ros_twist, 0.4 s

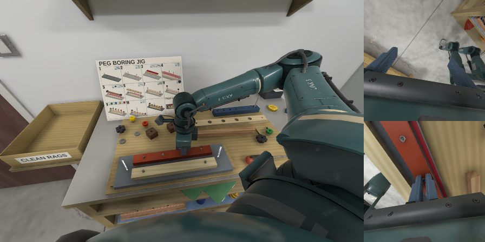R 353 -243 60, 0 0 -100, 78 -63 0, 8. L 271 514 289, 0 0 -100, 0 -100 0, 110. Base. Head -36 42. Camera 97 -49 499, 60 -44 -67, -59 -81 0

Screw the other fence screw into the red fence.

right_twist: {linear: {x: 0.001, y: 0.000, z: 0.000}, angular: {x: 0.00, y: 0.00, z: -1.52}}
right_gripper: {position: 0.000}
left_twist: {linear: {x: 0.000, y: 0.000, z: 0.000}, angular: {x: 0.00, y: 0.00, z: 0.00}}
left_gripper: {position: 0.110}
cmd_vel: {linear: {x: 0.000, y: 0.000}, angular: {z: 0.000}}
head: {pan: 0.00, tilt: 0.00}
